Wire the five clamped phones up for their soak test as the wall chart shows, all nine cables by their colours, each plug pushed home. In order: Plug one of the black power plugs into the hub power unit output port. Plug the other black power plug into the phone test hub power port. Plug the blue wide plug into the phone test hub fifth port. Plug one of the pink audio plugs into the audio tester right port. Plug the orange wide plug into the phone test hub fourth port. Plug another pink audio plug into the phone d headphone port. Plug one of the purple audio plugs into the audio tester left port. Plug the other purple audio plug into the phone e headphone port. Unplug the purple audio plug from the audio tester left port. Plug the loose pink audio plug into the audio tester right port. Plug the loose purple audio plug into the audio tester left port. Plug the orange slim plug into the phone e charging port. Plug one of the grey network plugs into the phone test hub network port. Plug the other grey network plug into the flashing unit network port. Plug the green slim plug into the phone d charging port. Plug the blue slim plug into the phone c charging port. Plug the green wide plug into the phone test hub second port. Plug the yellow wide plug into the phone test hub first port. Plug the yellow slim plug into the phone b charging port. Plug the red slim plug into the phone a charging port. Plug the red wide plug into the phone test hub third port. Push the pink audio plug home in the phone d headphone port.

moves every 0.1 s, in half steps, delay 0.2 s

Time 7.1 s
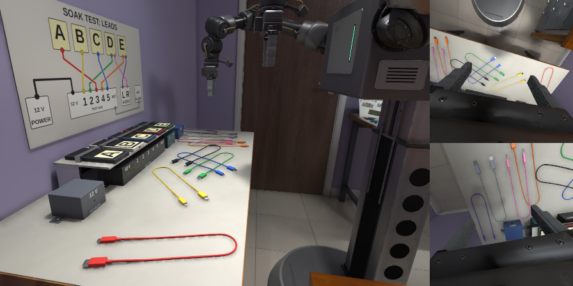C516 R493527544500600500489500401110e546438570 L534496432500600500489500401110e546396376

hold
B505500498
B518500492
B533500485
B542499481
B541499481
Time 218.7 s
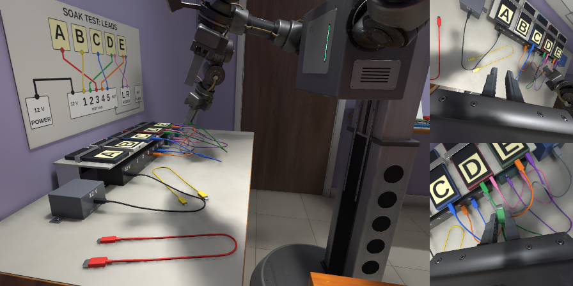C516 R470548475455587522543500590015e497449502 L485506392460588527497469595018e545432318

B500500565
B500500556
B500500545
R500500504 L498500504 B500500532
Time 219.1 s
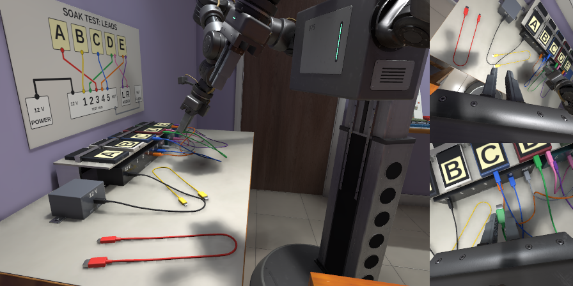C516 R469548446451587512524500597015e490449479 L501506368455587519477469592018e573432308

L498500505 B500500516
R498500505 L495500507
hold
hold
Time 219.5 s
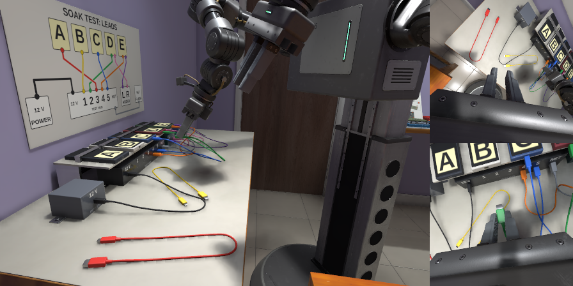C516 R471548435450586508516500599015e489449471 L508506359454587515470469590018e582432307

hold
hold
R477516503
R449534506
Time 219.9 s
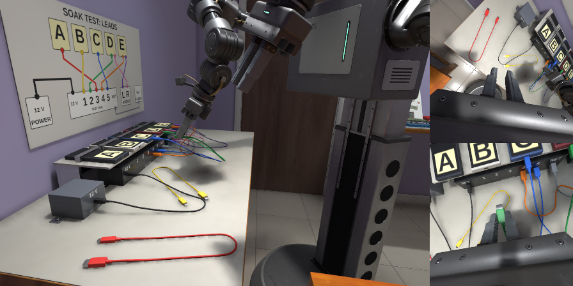C516 R470548435451587508516500599015e488449472 L507506360454588515470469590018e581432307

R429554508
R425562506
R431566507e482568521
R443566505e484576521
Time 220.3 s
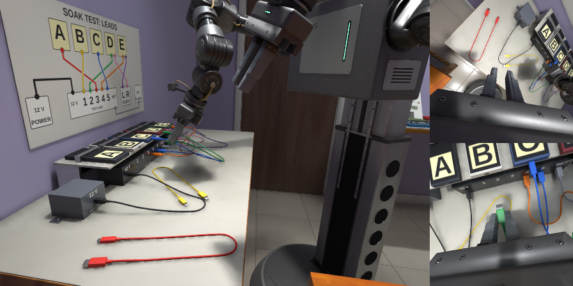C516 R460556436451587509517500599015e485457475 L507506360454588515470469590018e581432307

R463556505e488568521
R476546505e490556517
R486530502e496534509
R493522501e498522505
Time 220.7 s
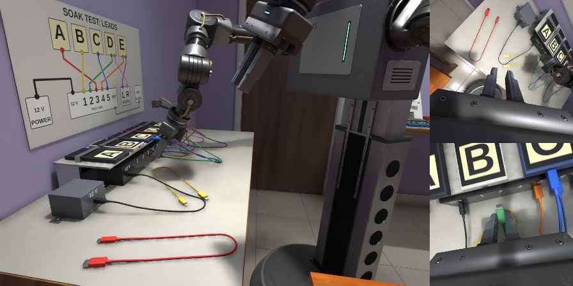C516 R450568437451587508517500599015e483470479 L507506360454588515470469590018e581432307

R498512499
hold
R500502500
hold
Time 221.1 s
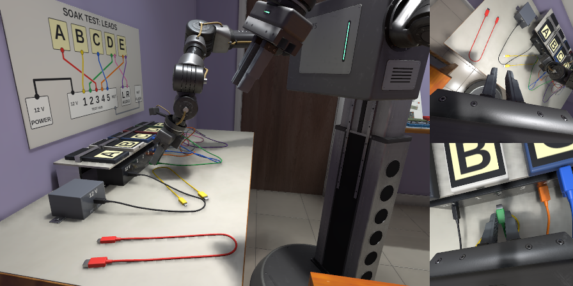C516 R448572437451587508516500599015e483473479 L507506360454587515470469590018e581432307

hold
R496500509
R491502516
R492502514
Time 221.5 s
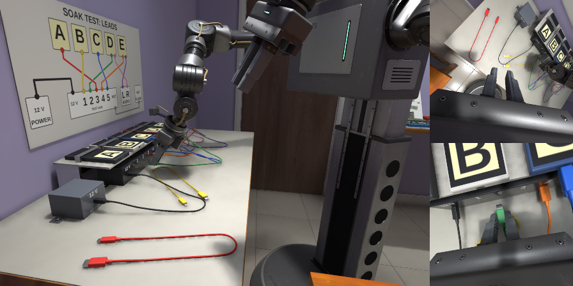C516 R448572438451587508516500599015e483473480 L507506360454588515470469590018e581432307

hold
R493500501
R488498501
R486498502
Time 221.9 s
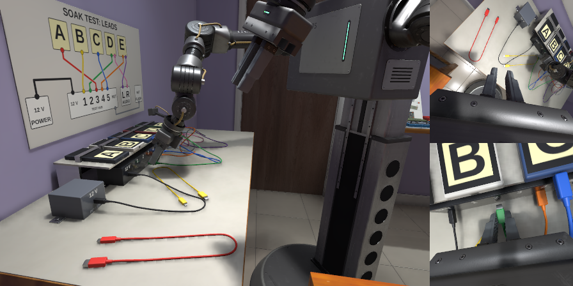C516 R447572440451587508516500599015e482473481 L507506360454588515470469590018e581432307

R486500502
R485500504
R485500504
R483500503
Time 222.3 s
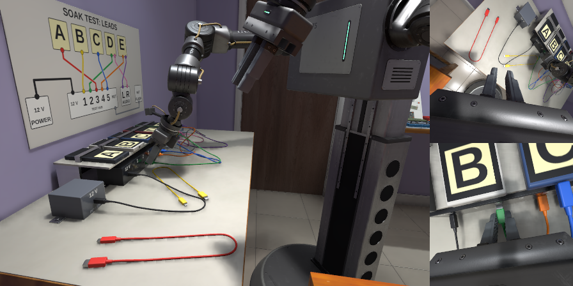C516 R444572440451587508516500599015e482473482 L507506360454587515470469590018e581432307

R479500504
R474500504
R472502505
R476502505
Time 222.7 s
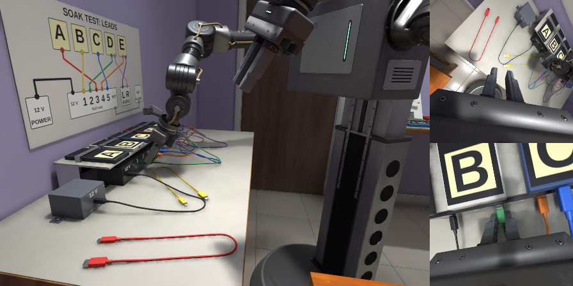C516 R443572440452587508516500599015e482474482 L508506360454587515470469590018e581432307

hold
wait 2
R488502501
R497500501500500504510
R499500502500500504506
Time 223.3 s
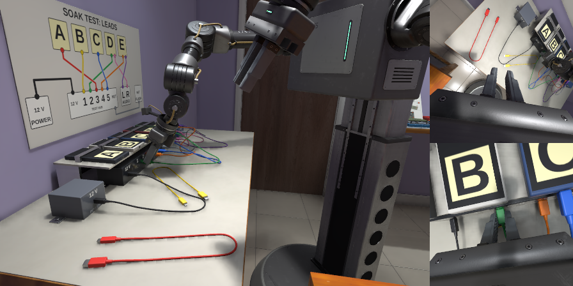C516 R442572440452588508516500599015e482474482 L508506360454587515470469590018e581432307

hold
hold
R503498499
R510488498
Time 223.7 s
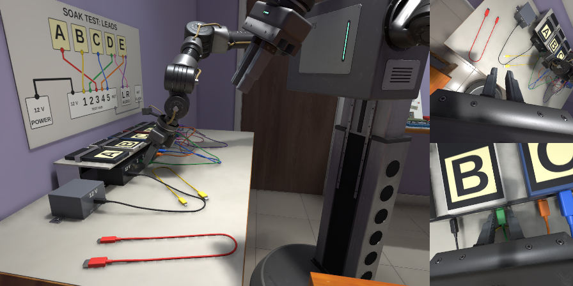C516 R442572441451587508517500599021e482474482 L507506360454588515470469590018e581432307

R517474497500498500504
R526462490500492500500
R535456480500482500500
R541464472500464500500
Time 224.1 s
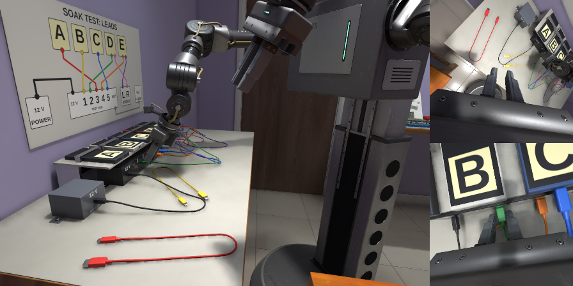C516 R444569440450586508516500599025e482470483 L507506360454588515470469590018e581432307

R537474466500448500500e496460520
R535486465501440498500e494468528
R533490464501438498500
R534492463500438500500
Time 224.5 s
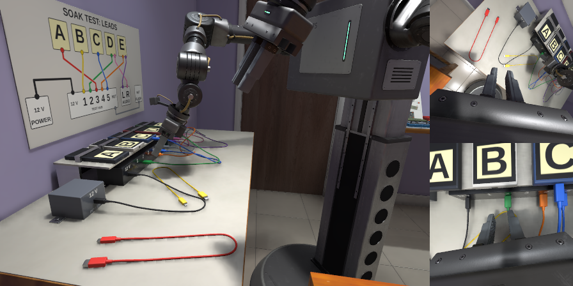C516 R453562433451587492483500599025e481463486 L507506360454588515470469590018e581432307

R536494463500438500500e491500544
R535496465498438499500e489512550
R534498467498438499500e490512542
R532498466500438500500
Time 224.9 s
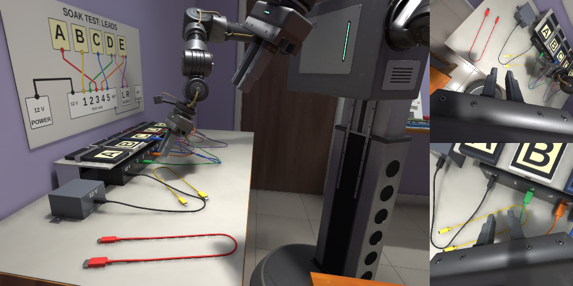C516 R459561427457587474448499585025e479462494 L507506360454587515470469590018e581432307

R535496465500438500500
R534494467500438500500
R535496470500438500500
R535496470498436499500e498510510
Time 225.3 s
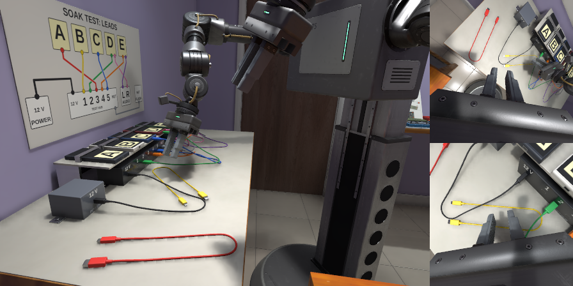C516 R466560420472587459417499556025e478463499 L507506360454588515470469590018e581432307

R537496471498436499500e498516510
R537498471500438500500e500512496
R540500469500438500500
R541502468500438500500
